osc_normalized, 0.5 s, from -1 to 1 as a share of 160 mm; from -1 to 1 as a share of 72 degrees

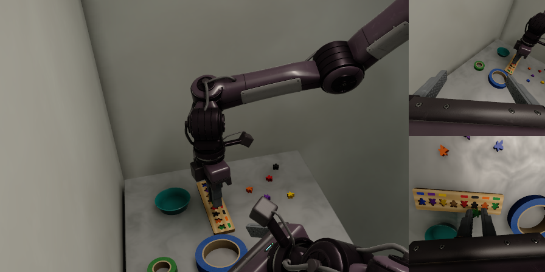R 571 -211 60, 0 0 -100, -39 92 0, 15. L 536 155 258, 61 -63 -48, -69 -72 6, 110. Camera 514 650 781, 6 -84 -53, -100 -1 -10

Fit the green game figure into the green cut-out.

[-0.048, 0.211, -0.015, 0.002, -0.001, -0.796, 0.99, -0.001, 0.003, 0.000, 0.000, 0.000, 0.000, -1.00]
